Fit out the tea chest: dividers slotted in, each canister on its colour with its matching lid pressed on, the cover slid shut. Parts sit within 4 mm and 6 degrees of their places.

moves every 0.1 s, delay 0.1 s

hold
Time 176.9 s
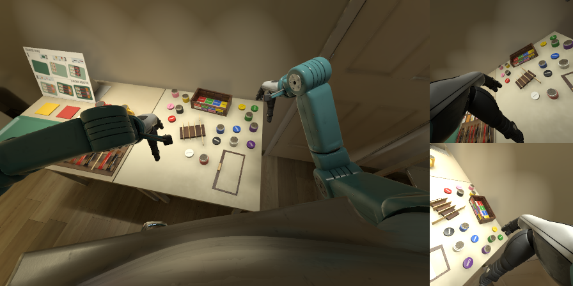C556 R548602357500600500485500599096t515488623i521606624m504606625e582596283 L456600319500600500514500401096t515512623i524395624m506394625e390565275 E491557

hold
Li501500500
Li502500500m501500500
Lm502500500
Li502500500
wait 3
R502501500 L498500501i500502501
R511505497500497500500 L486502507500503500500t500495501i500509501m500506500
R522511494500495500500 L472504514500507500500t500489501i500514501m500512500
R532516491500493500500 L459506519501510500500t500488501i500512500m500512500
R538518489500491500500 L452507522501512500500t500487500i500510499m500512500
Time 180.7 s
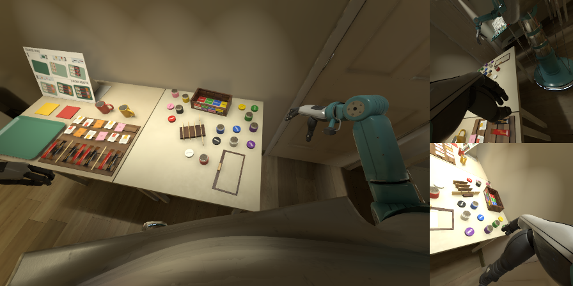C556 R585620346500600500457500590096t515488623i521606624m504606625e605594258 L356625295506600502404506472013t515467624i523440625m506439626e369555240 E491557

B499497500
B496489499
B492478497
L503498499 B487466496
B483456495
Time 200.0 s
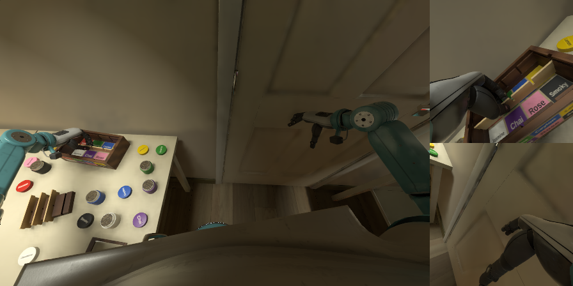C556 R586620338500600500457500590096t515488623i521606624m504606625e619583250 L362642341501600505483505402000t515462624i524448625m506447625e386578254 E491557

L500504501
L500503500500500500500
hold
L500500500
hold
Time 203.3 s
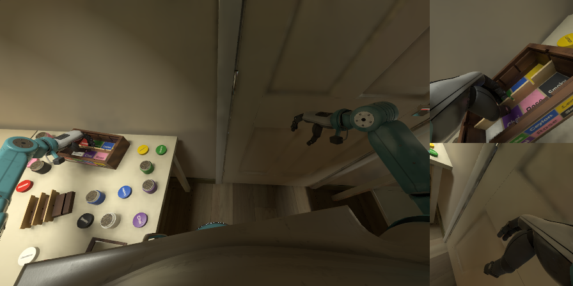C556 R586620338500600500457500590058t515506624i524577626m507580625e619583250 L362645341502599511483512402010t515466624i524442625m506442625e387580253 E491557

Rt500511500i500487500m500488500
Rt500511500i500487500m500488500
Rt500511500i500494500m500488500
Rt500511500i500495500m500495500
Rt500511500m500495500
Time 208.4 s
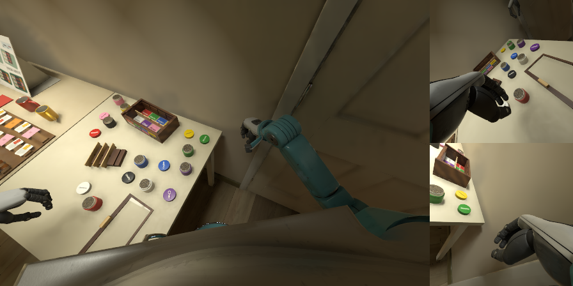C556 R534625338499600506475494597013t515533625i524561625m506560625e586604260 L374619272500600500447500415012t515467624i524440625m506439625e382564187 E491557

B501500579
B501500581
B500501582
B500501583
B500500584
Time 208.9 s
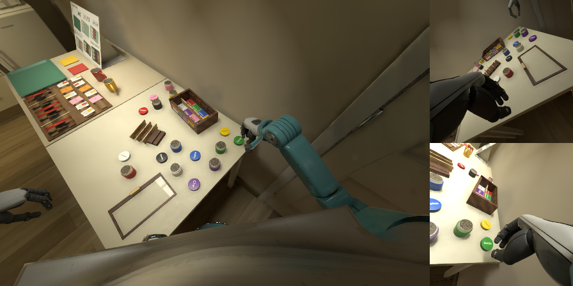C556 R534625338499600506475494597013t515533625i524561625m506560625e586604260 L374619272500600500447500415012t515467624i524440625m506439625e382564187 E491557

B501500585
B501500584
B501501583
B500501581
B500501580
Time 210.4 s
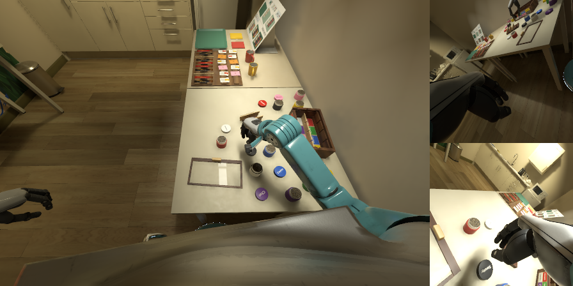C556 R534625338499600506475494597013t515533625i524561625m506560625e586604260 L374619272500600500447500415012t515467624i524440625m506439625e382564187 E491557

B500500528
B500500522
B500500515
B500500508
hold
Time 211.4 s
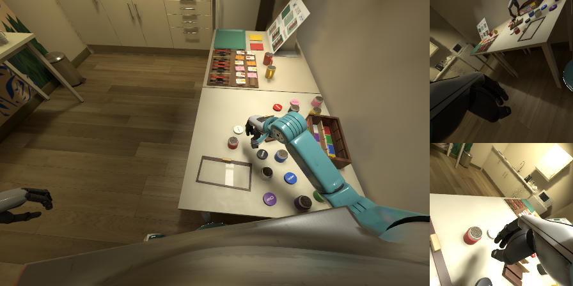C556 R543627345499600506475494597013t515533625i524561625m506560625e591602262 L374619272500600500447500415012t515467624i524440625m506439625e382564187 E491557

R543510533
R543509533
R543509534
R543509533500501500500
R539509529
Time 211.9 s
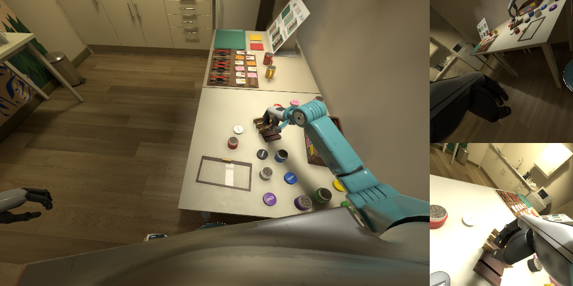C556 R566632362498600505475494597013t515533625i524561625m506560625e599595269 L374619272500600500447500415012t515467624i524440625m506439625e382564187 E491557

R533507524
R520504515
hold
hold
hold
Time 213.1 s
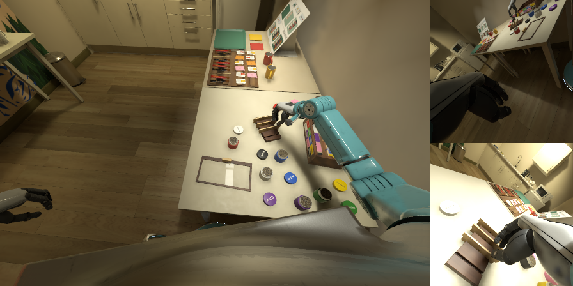C556 R575635368499600506475494597013t515533625i524561625m506560625e600592273 L374619272500600500447500415012t515467624i524440625m506439625e382564187 E491557

R500524500
R500528500
R500523500
R500514500
hold
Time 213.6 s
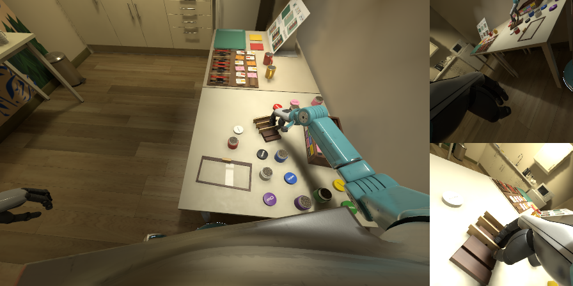C556 R575645369498600506475494597012t515533625i524561625m506560625e597594273 L374619272500600500447500415012t515467624i524440625m506439625e382564187 E491557

hold
Rm500502501
hold
Rt500506500i500495500m500496501
hold
Rt500506500i500495500m500495500
Rt500505500i500494500m500494500
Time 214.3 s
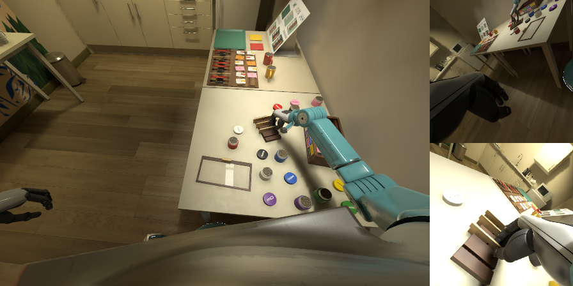C556 R575646369499600506475494597003t515538625i524556626m506556626e597594272 L374619272500600500447500415012t515467624i524440625m506439625e382564187 E491557

Rt500505500i500495500m500494500
Rt500503499i499499499m500499499
R500500500t501509496i499498498m500498497
Rt501514494i498496497m499496496
R500493500t502514495i499494498m499494497
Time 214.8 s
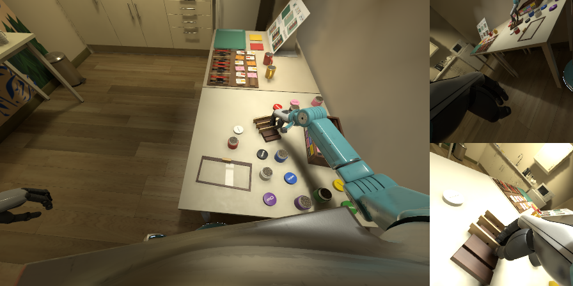C556 R575646369499600506475494597000t515540624i524555625m506555625e597594273 L374619272500600500447500415012t515467624i524440625m506439625e382564187 E491557

R500480500t501512496
R504466499500501500500
R510456497499502500500
R521457493496505499500m500494497
R534466489494508499500
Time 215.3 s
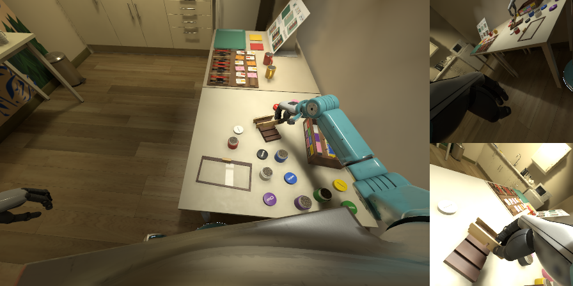C556 R578631368499600505478495597000t515540624i524554625m506555625e601592272 L374619272500600500447500415012t515467624i524440625m506439625e382564187 E491557

R544479487493510499500
R549491485492511499500
R552498484492512499500
R552500484492512500500
R552500483492512500500
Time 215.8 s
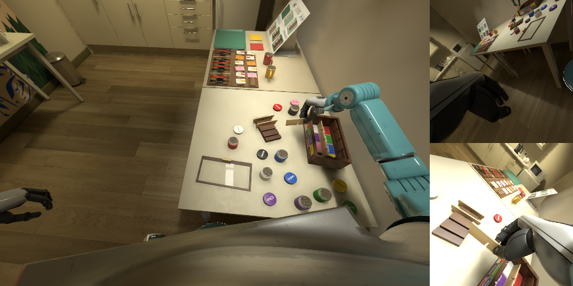C556 R604623358500600491499509600000t515540624i524554625m506554625e613583268 L374619272500600500447500415012t515467624i524440625m506439625e382564187 E491557

R553500483491512500500
R553501484491512500500
R552501484492512500500
R543506486493510500500
R528515491495507500500
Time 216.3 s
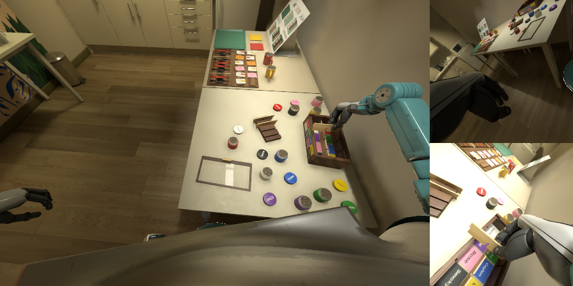C556 R630624349495597477519524595000t515540624i524554625m506554625e619576266 L374619272500600500447500415012t515467624i524440625m506439625e382564187 E491557

R514517496
R505510499
hold
hold
hold
R499502499500501498500
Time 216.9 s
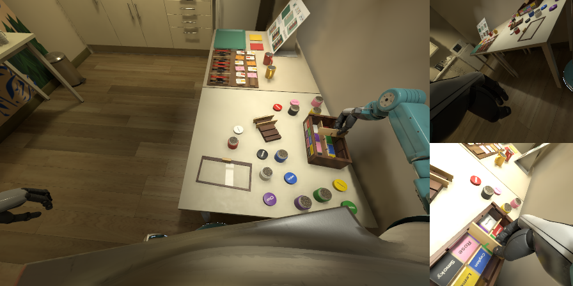C556 R634628348495597475521525594000t515540624i524554625m506554625e619577267 L374619272500600500447500415012t515467624i524440625m506439625e382564187 E491557

R499503499501501496500
R498504499501501495500
R498505499501501496500
R499507499501501497500
R499508499500500498500
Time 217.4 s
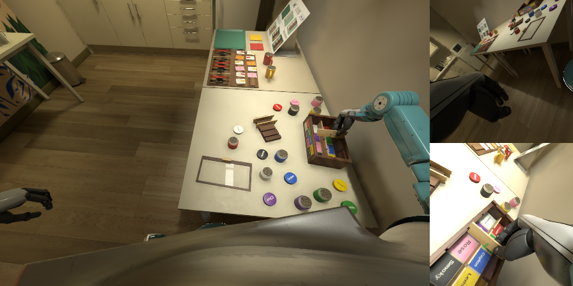C556 R633630348500597477525523594000t515540624i524554625m506554625e618578264 L374619272500600500447500415012t515467624i524440625m506439625e382564187 E491557

R499505500
R499502501500500500500
R500502500501500502500
R500504500501500504500
R501505500501500504500
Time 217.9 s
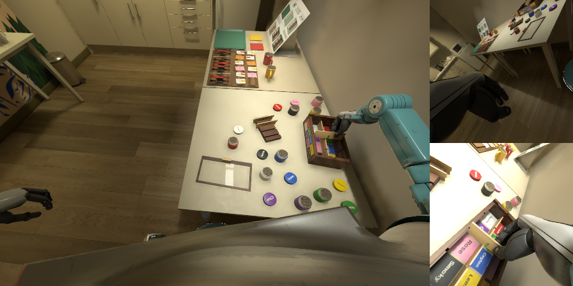C556 R633633348500597477524522594000t515540624i524554625m506554625e618579264 L374619272500600500447500415012t515467624i524440625m506439625e382564187 E491557

R501505500501500504500
R501505499501500504500
R501505499
R501503500500500502500
hold
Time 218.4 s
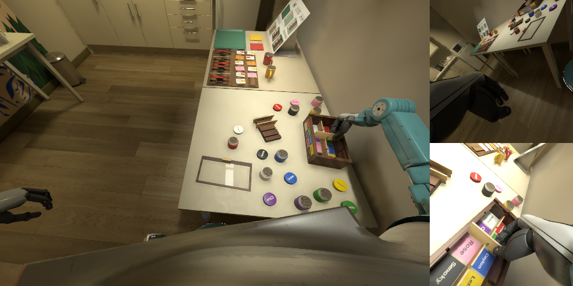C556 R633635347494597478523522595000t515540624i524554625m506554625e617580265 L374619272500600500447500415012t515467624i524440625m506439625e382564187 E491557

hold
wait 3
R501500500t502512495i498494497
hold
hold
hold
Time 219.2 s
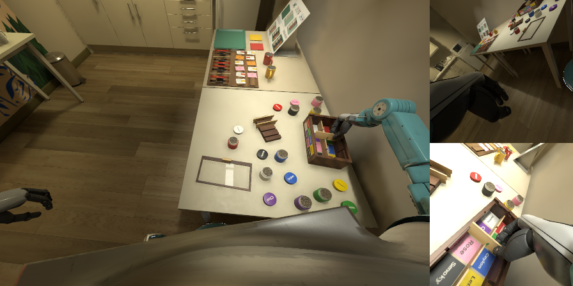C556 R634635347493597478523523595000t515540624i524554625m506554625e617580265 L374619272500600500447500415012t515467624i524440625m506439625e382564187 E491557

hold
R500501500500500499500
R500502500499499498500
R499504500
R500505500
R500504501
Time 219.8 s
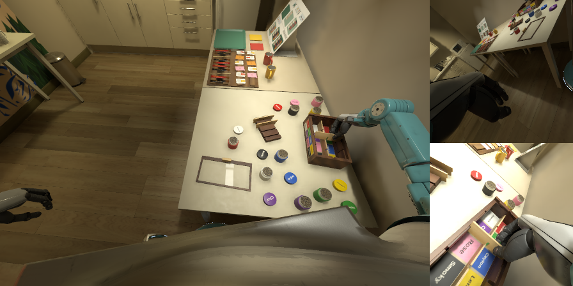C556 R634636347495597477523523595000t515540624i524554625m506554625e617580265 L374619272500600500447500415012t515467624i524440625m506439625e382564187 E491557

R501502502
R501502503
R500502503502500499500
R500502500507500498500
R499502497513500497500
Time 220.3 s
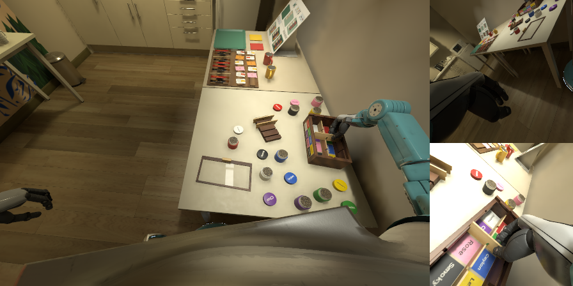C556 R634638348496598479523521595000t515539624i523553624m506553625e617581264 L374619272500600500447500415012t515467624i524440625m506439625e382564187 E491557

R499503495517500497500
R499503495517500497500
R499501496511500498500
hold
R500501500
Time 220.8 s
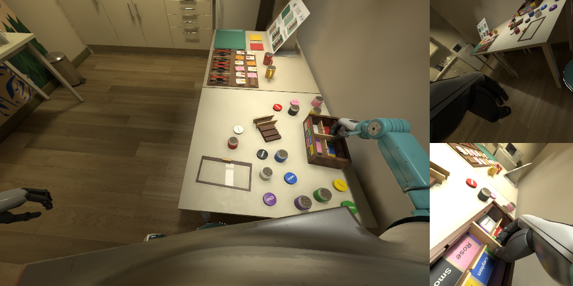C556 R634639347501600502523497597000t515540624i524554625m506554625e616585252 L374619272500600500447500415012t515467624i524440625m506439625e382564187 E491557

hold
hold
R500501500501500498500
R500502499502500497500
R500502499502500497500
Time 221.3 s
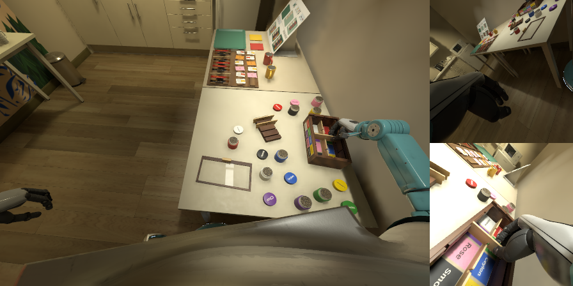C556 R634639347503600503523496597000t515540624i524554625m506554625e616586251 L374619272500600500447500415012t515467624i524440625m506439625e382564187 E491557

R500503499502500497500
R500504500
R500504500
R500503500
R499502500
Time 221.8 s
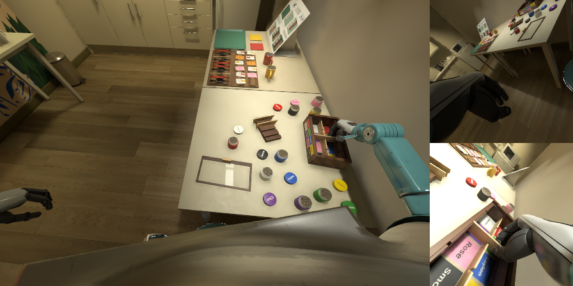C556 R634641347506600505523494597000t515540624i524554625m506554625e615587250 L374619272500600500447500415012t515467624i524440625m506439625e382564187 E491557

R500503500501500502500
R501504500501500504500
hold
hold
hold
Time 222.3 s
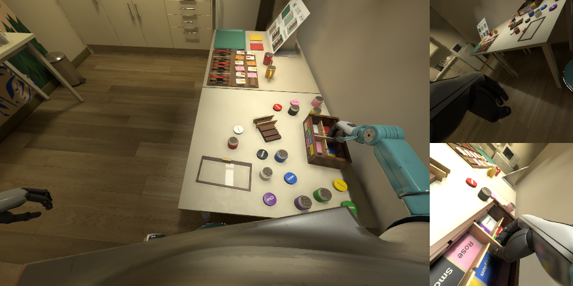C556 R634642347502600506523493597000t515540624i524554625m506554625e615587250 L374619272500600500447500415012t515467624i524440625m506439625e382564187 E491557

R500504500
R500508500
R500509500t501512496i499495498
R500506500
R500503500
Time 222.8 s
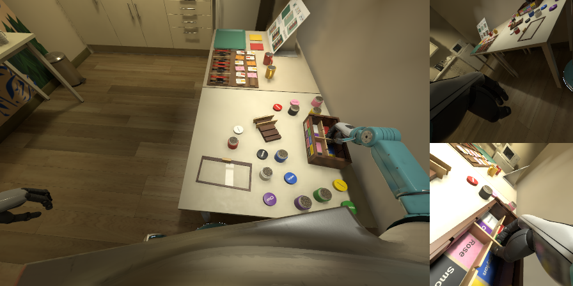C556 R634645347502600506523494597000t515540624i524554625m506554625e614588251 L374619272500600500447500415012t515467624i524440625m506439625e382564187 E491557

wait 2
Rt501506498i499498499m500497499
Rt500499500i500499500m500499500
Ri500501500m500501500
Rt500499500i500502500m500502500
Rt500498500i500503500m500503500
Rt500497500i500503500m500503500
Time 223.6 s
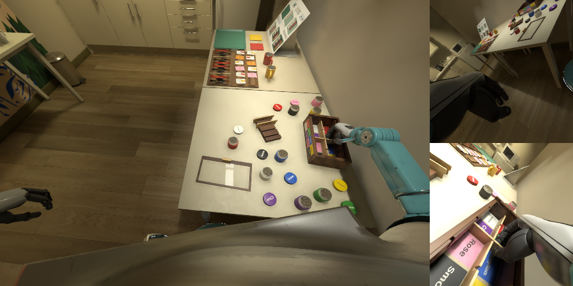C556 R634645347502600506523493597003t515538624i524556625m506556625e614588251 L374619272500600500447500415012t515467624i524440625m506439625e382564187 E491557

Rt500497500m500503500
Rt500497500i500502500m500503500
Ri500502500
Rm500502500
R500492500t500499500
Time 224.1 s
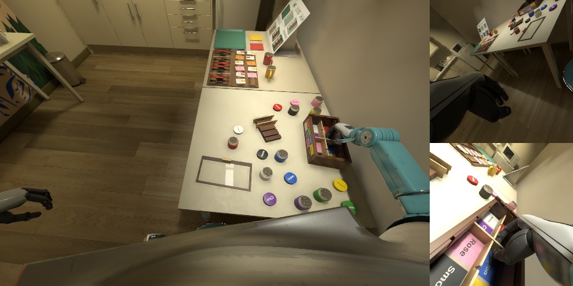C556 R634645347502600506523493597011t515534624i524559625m506560625e614588251 L374619272500600500447500415012t515467624i524440625m506439625e382564187 E491557

R500479500
R496467502500499500500i500501500
R488463506500497500500
R474471512500495500500
R461485519500491500500
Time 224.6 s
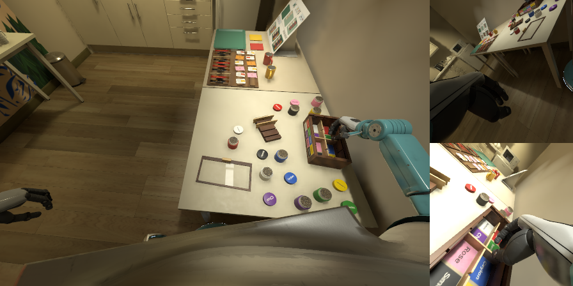C556 R630632349502600507520493598012t515533624i524561625m506561625e617584251 L374619272500600500447500415012t515467624i524440625m506439625e382564187 E491557

R452497523499489501500
R449500525500488501500
R448500525500488500500
R448500524500488500500
R449500524500488501500
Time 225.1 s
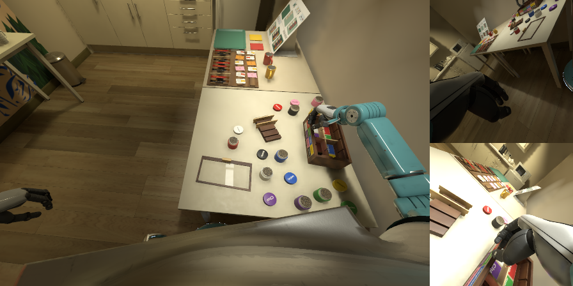C556 R605630361501600506501494600013t515533624i524561625m506561625e611587264 L374619272500600500447500415012t515467624i524440625m506439625e382564187 E491557

R449500524500489501500
R449500524500489501500
R449500524500488500500
R457504521500490500500
R470512514501493500500
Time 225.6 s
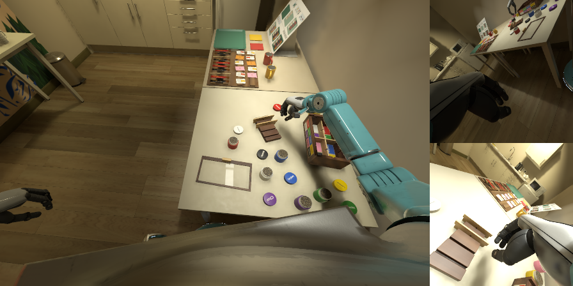C556 R579630374499600505480495598013t515533624i524561625m506561625e599589279 L374619272500600500447500415012t515467624i524440625m506439625e382564187 E491557

R484514507501496501500
R494508503
hold
R500500500500500500500
hold
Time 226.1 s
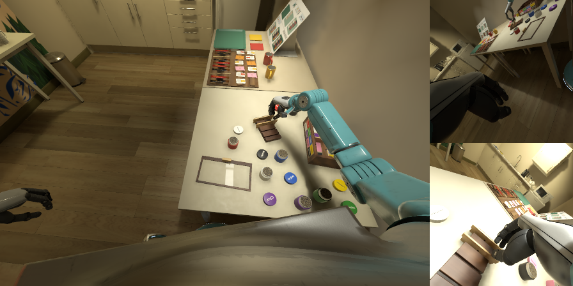C556 R573634377499600506475494597013t515533624i524561625m506561625e595590281 L374619272500600500447500415012t515467624i524440625m506439625e382564187 E491557

R500502500
R501512499
R501523498
R501527498
R500523500
R500514500
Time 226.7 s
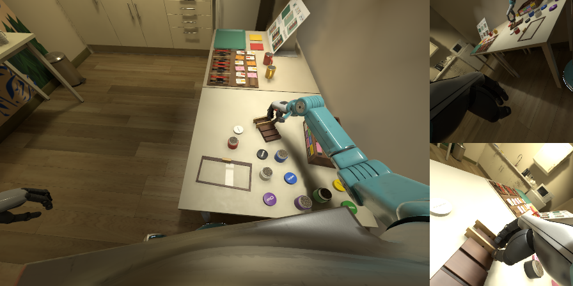C556 R573643377498600506475494597013t515533624i524561625m506561625e593592281 L374619272500600500447500415012t515467624i524440625m506439625e382564187 E491557

hold
hold
hold
Rt500502500i500499500m500497500
Rt500504500i500497500m500495500
hold
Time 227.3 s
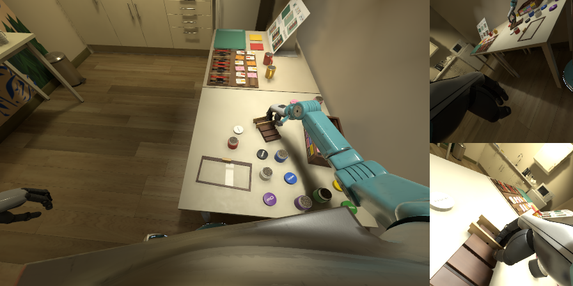C556 R573645377499600506475494597011t515534624i524560625m506560625e593592280 L374619272500600500447500415012t515467624i524440625m506439625e382564187 E491557

Rt500504500i500497500m500495500
Rt500504500i500497500m500495500
Ri500497500m500495500
Rt500499500i500496500m500500499
R500500500i500496500
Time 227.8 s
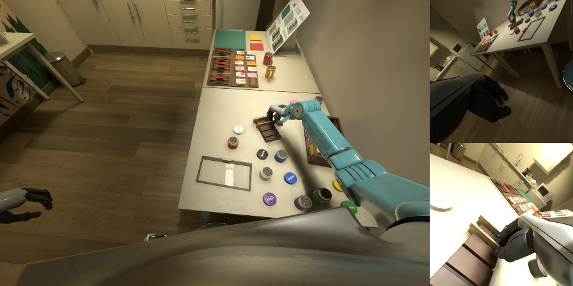C556 R573645377499600506475494597002t515538625i524556625m507554626e593592280 L374619272500600500447500415012t515467624i524440625m506439625e382564187 E491557

Ri500496500
Rt501503500i499500500m500498500
Rt501508498i499498499m500496499
Rt501513496i499496498m499494498
R500498500t501513495i499495497m499493497
